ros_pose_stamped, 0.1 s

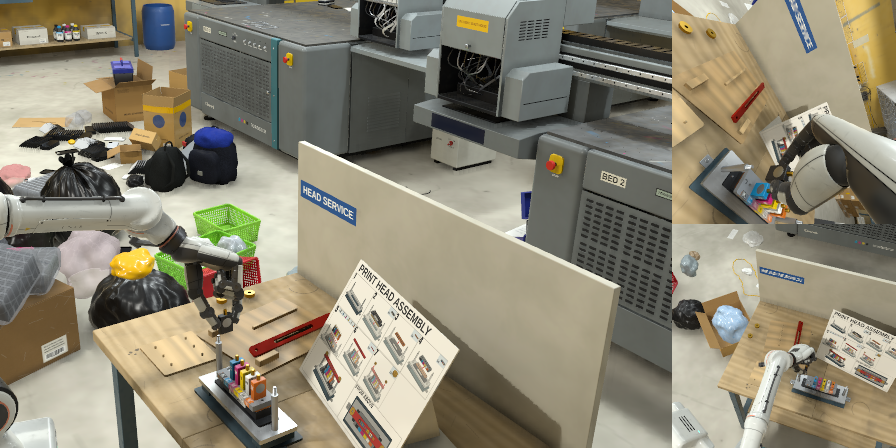R 554 72 193, 12 -43 -90, 96 27 0, 11, tips 22 44 176, 22 89 177, 10 64 89, -15 61 79, -31 59 72. Base. Camera 229 -1426 1055, 33 86 -39, 94 -35 3
pose: {position: {x: 0.5545, y: 0.0722, z: 0.1926}, orientation: {x: 0.588, y: 0.776, z: -0.138, w: 0.180}}
gripper: {position: 0.0110}
thumb: {thumb_x: 0.0216, thumb_y: 0.0439, thumb_z: 0.1760}
index: {index_x: 0.0217, index_y: 0.0886, index_z: 0.1774}
middle: {middle_x: 0.0095, middle_y: 0.0638, middle_z: 0.0887}
ring: {ring_x: -0.0146, ring_y: 0.0609, ring_z: 0.0791}
little: {little_x: -0.0311, little_y: 0.0594, little_z: 0.0719}
base: {forward: 0.0000, left: 0.0000, turn_left: 0.000}

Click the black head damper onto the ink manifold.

pose: {position: {x: 0.5586, y: 0.0423, z: 0.1650}, orientation: {x: 0.589, y: 0.775, z: -0.141, w: 0.184}}
gripper: {position: 0.0000}
thumb: {thumb_x: 0.0243, thumb_y: 0.0690, thumb_z: 0.1675}
index: {index_x: 0.0258, index_y: 0.0640, index_z: 0.1684}
middle: {middle_x: 0.0094, middle_y: 0.0638, middle_z: 0.0885}
ring: {ring_x: -0.0146, ring_y: 0.0609, ring_z: 0.0790}
little: {little_x: -0.0304, little_y: 0.0593, little_z: 0.0719}
